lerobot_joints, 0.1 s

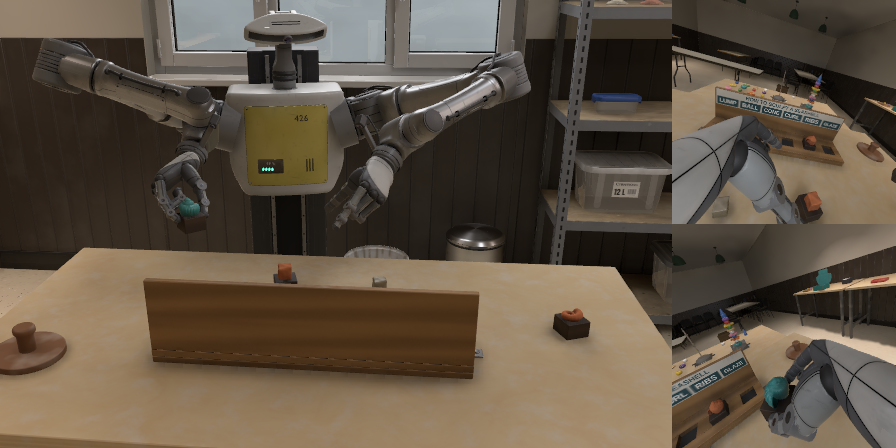R joints 110 71 -95 128 -129 82 -14, 616 -201 162, 67 37 -65, 48 -88 0, 25, tips 14 21 134, 16 75 135, 7 49 68, -11 47 60. L joints 100 72 -94 108 -102 23 -84, 635 79 158, 7 -75 -65, -100 -9 0, 70, tips 9 8 133, 16 -109 135, 6 -47 81, -11 -43 72. Torso joints 551. Base. Camera 1836 -20 601, -93 8 -36, 9 100 -1
{"right_j1.pos": 110.1, "right_j2.pos": 70.8, "right_j3.pos": -95.3, "right_j4.pos": 127.9, "right_j5.pos": -129.3, "right_j6.pos": 81.5, "right_j7.pos": -14.4, "right_grip.pos": 24, "right_thumb_x.pos": 13.7, "right_thumb_y.pos": 20.5, "right_thumb_z.pos": 133.8, "right_index_x.pos": 16.3, "right_index_y.pos": 75.3, "right_index_z.pos": 135.2, "right_middle_x.pos": 7.1, "right_middle_y.pos": 48.8, "right_middle_z.pos": 67.5, "right_ring_x.pos": -10.8, "right_ring_y.pos": 46.8, "right_ring_z.pos": 60.4, "left_j1.pos": 99.8, "left_j2.pos": 72.2, "left_j3.pos": -93.8, "left_j4.pos": 108.2, "left_j5.pos": -101.7, "left_j6.pos": 22.9, "left_j7.pos": -84.3, "left_grip.pos": 68, "left_thumb_x.pos": 9.0, "left_thumb_y.pos": 8.5, "left_thumb_z.pos": 133.5, "left_index_x.pos": 16.3, "left_index_y.pos": -108.6, "left_index_z.pos": 135.3, "left_middle_x.pos": 6.3, "left_middle_y.pos": -46.9, "left_middle_z.pos": 80.8, "left_ring_x.pos": -11.1, "left_ring_y.pos": -43.1, "left_ring_z.pos": 71.7, "t1.pos": 550.6, "forward.pos": 0.0, "left.pos": 0.0, "turn_left.pos": 0.0}

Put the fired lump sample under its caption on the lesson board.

{"right_j1.pos": 110.1, "right_j2.pos": 70.8, "right_j3.pos": -95.3, "right_j4.pos": 127.9, "right_j5.pos": -129.2, "right_j6.pos": 81.5, "right_j7.pos": -14.4, "right_grip.pos": 10, "right_thumb_x.pos": 13.2, "right_thumb_y.pos": 36.8, "right_thumb_z.pos": 130.8, "right_index_x.pos": 18.9, "right_index_y.pos": 59.5, "right_index_z.pos": 131.4, "right_middle_x.pos": 7.1, "right_middle_y.pos": 48.5, "right_middle_z.pos": 67.8, "right_ring_x.pos": -10.8, "right_ring_y.pos": 46.1, "right_ring_z.pos": 60.7, "left_j1.pos": 97.2, "left_j2.pos": 69.5, "left_j3.pos": -92.6, "left_j4.pos": 108.5, "left_j5.pos": -110.4, "left_j6.pos": 23.4, "left_j7.pos": -76.6, "left_grip.pos": 55, "left_thumb_x.pos": 11.0, "left_thumb_y.pos": -1.5, "left_thumb_z.pos": 133.5, "left_index_x.pos": 16.3, "left_index_y.pos": -98.6, "left_index_z.pos": 135.3, "left_middle_x.pos": 6.4, "left_middle_y.pos": -46.6, "left_middle_z.pos": 81.2, "left_ring_x.pos": -11.1, "left_ring_y.pos": -43.1, "left_ring_z.pos": 71.3, "t1.pos": 550.6, "forward.pos": 0.0, "left.pos": 0.0, "turn_left.pos": 0.0}
